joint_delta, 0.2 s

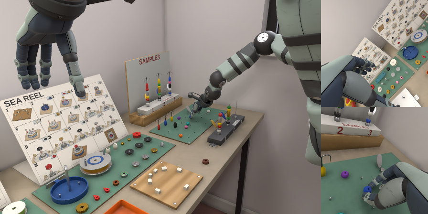R joints 111 22 29 82 40 19 40, 648 -292 811, 37 21 -90, 50 -86 0, 5, tips 13 26 104, 13 50 105, 6 37 60, -8 34 54. L joints 162 16 -65 68 -70 -44 6, 436 504 1197, -1 0 -100, -100 0 1, 81, tips 13 10 103, 18 -89 104, 3 -89 105, -11 -90 102. Torso joints 668. Base. Camera 107 697 1294, 56 -75 -36, -81 -59 -3

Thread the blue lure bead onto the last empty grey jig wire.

R558557499596520533494495t500505498i500496499m500500497r500500499 L502500500499499498501500 T499 B500500500
